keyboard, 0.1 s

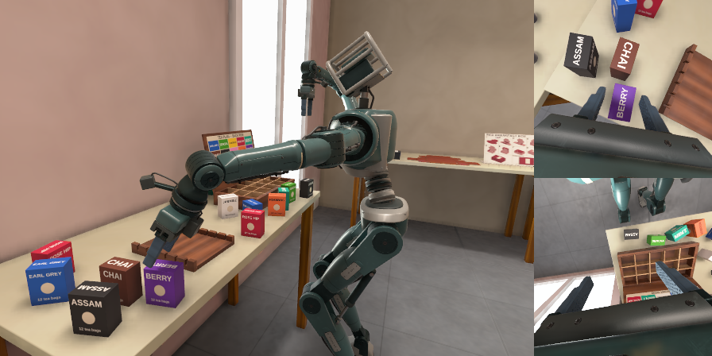R 191 5 1462, 0 100 0, -36 0 -93, 110. L -218 291 568, -49 86 9, 19 1 98, 60. Base. Camera 405, 0 22 98, 100 -2 0

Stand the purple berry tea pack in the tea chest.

L> d2 f3 w1
